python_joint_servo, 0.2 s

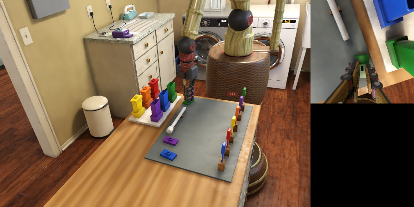R joints 27 7 41 107 0 25 -4, 416 -199 39, 0 0 -100, -39 -92 0, 13. Torso joints 264. Base. Camera 1490 108 708, -77 -36 -53, -36 93 -10
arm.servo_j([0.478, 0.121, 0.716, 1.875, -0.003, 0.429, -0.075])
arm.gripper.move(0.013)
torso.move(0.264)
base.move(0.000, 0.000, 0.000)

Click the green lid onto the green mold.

arm.servo_j([0.476, 0.116, 0.712, 1.877, -0.003, 0.436, -0.074])
arm.gripper.move(0.000)
